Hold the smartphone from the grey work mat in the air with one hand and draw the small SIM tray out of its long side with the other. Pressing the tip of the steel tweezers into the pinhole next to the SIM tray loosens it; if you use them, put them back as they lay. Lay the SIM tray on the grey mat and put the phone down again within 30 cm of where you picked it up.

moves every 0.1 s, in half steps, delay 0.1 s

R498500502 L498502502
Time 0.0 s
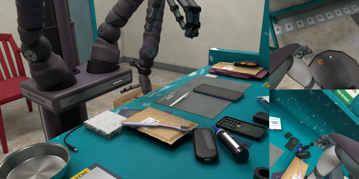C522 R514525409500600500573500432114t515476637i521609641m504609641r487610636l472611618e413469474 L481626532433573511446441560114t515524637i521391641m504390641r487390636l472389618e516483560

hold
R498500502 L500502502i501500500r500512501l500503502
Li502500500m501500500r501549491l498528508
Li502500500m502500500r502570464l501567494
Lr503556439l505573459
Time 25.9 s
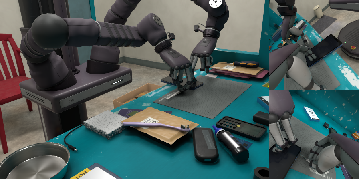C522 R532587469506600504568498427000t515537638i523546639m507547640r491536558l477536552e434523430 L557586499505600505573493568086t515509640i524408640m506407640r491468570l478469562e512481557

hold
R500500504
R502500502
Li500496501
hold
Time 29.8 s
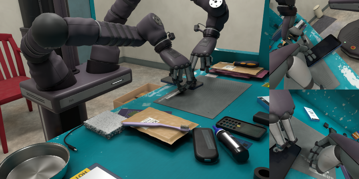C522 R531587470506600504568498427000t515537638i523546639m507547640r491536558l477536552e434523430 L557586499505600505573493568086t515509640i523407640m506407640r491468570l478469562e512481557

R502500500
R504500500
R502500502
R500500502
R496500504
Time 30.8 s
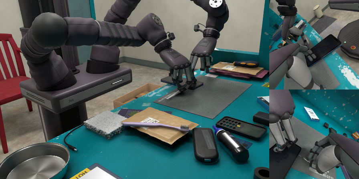C522 R532587470506600504568498427000t515537638i523545639m507547640r491536558l477536552e434523430 L557586499505600505573493568087t515509640i524407640m506408640r491468570l478469562e512481557

hold
R500498502 Li501496501
R498498504
R496498504
Li500496500
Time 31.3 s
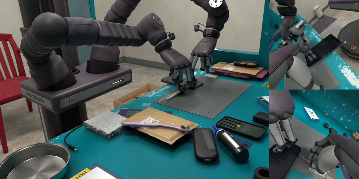C522 R532587470506600504568498427000t515537638i523545639m507547640r491536558l477536552e434523430 L557586499505600504573493568087t515509640i524407641m506407641r491468570l478469562e512481557

R500500502
Re504512498
hold
Li500497500
hold
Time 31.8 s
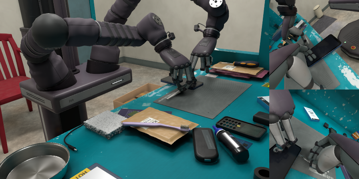C522 R532587470506600504568498427000t515537638i523545639m507548640r491536558l477536552e434523430 L557586499505600505573493568087t515509640i524407641m506408641r491468570l478469562e512481557

Lm500499500
hold
hold
hold
hold
R502500504
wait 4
Li500498500
hold
hold
hold
R500500502
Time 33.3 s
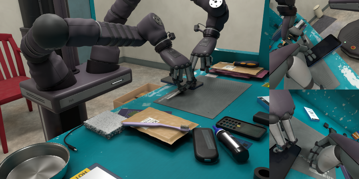C522 R532587470506600504568498427000t515537638i523545639m507548640r491536558l477536552e434523430 L557586499505600505573493568087t515509640i524407640m506408640r491468570l478469562e512481557

hold
hold
R502500500
hold
Li500498501
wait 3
Lm499499501
hold
hold
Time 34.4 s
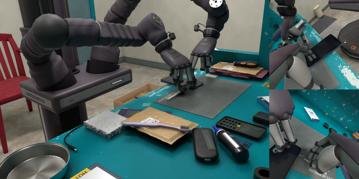C522 R532587469506600504568498427000t515537638i523545639m507548640r491536558l477536552e434524430 L557586499505600505573493568086t515509640i523407641m506408641r491468570l478469562e512481557

R502500500 Li501498501m500498501
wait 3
Li500499500
hold
Lm500498500
hold
hold
R502500502
R502500504
